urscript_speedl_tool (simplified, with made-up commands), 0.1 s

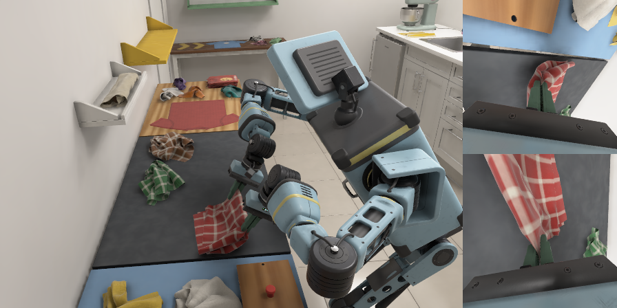R -27 737 1086, -51 85 -14, -85 -52 -7, 5. L 15 727 903, -52 85 9, -86 -51 -6, 2. Base. Camera 1600, -2 46 89, 100 4 0

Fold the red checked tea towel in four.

right: speedl(in_tool([-0.002, -0.062, 0.006, 0.05, 0.01, 0.01]), a=5)
right: rq_move(255)
left: speedl(in_tool([-0.001, -0.073, 0.008, 0.04, 0.00, 0.00]), a=5)
left: rq_move(253)
set_base([0.000, 0.000, 0.00])
